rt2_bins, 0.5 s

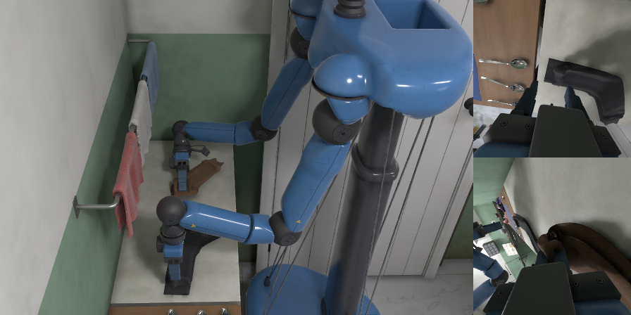R 484 -169 813, -2 82 -57, 1 -57 -82, 13. L 480 248 884, 0 0 -100, 0 -100 0, 55. Base. Camera 364 1187 2014, -4 -79 -62, -100 4 2

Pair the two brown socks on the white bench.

0 128 122 131 119 128 127 177 128 128 128 128 128 128 106 128 128 128
